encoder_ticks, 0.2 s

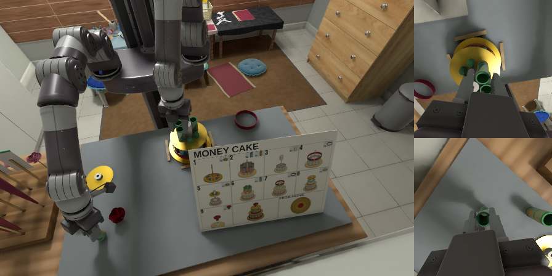R joints 3 60 18 45 -15 45 47, 662 -261 88, 23 -20 -95, -65 -76 0, 26. L joints -21 13 28 101 0 38 -2, 400 57 174, 1 0 -100, -39 -92 0, 36. Torso joints 673. Base. Camera 868 65 725, -58 11 -81, 23 97 -3
2081,2729,2248,2555,1872,2556,2587,26,1807,2193,2365,3198,2046,2476,2028,36,673,0,0,2048

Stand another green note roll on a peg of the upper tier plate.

2070,2644,2261,2611,1881,2567,2564,24,1836,2138,2338,3219,2059,2534,2001,36,674,0,0,2048
